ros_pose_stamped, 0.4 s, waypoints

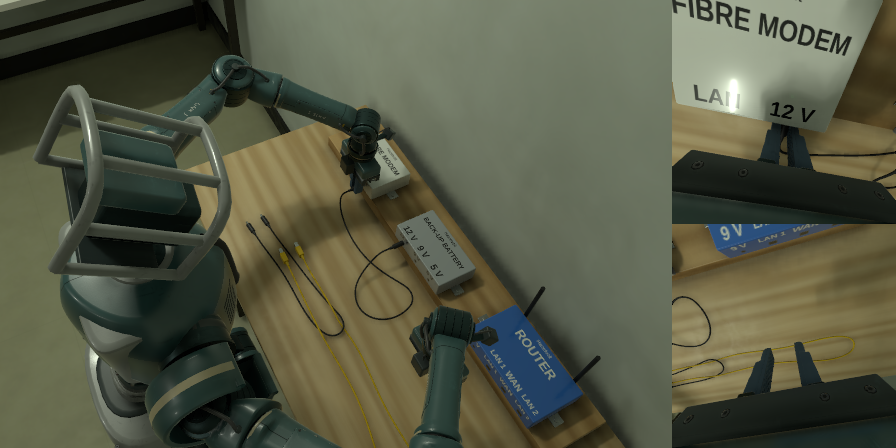R 418 -277 958, 0 1 -100, 0 -100 -1, 30. L 545 237 859, -5 1 -100, -1 -100 -1, 11. Base. Camera 59 -538 2033, 27 49 -83, 89 -46 3
right_pose: {position: {x: 0.4181, y: -0.2765, z: 0.9578}, orientation: {x: -1.000, y: 0.000, z: 0.000, w: 0.003}}
right_gripper: {position: 0.0298}
left_pose: {position: {x: 0.5451, y: 0.2368, z: 0.8587}, orientation: {x: -1.000, y: 0.004, z: 0.023, w: 0.004}}
left_gripper: {position: 0.0106}
base: {forward: 0.0000, left: 0.0000, turn_left: 0.000}

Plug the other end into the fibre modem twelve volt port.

right_pose: {position: {x: 0.4191, y: -0.2764, z: 0.9574}, orientation: {x: -1.000, y: 0.000, z: 0.000, w: 0.000}}
left_pose: {position: {x: 0.5549, y: 0.2374, z: 0.8587}, orientation: {x: -1.000, y: 0.002, z: 0.020, w: 0.001}}
left_gripper: {position: 0.0000}
base: {forward: 0.0000, left: 0.0001, turn_left: 0.000}
